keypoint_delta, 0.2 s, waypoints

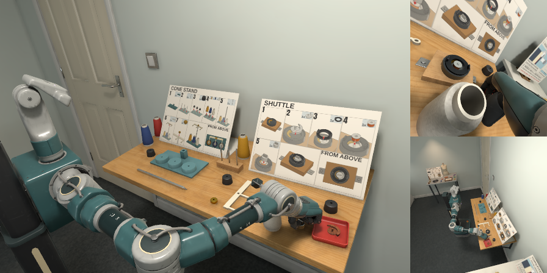R 232 654 615, 9 99 5, 84 -10 54, 0, tips 17 37 106, 19 55 108, 7 43 74, -10 40 66, -21 40 59. Base. Camera 664, -5 46 89, 99 10 0

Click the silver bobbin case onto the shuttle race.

R500500500t500500501i500499499m500500500r500500500l500500500 B500500500
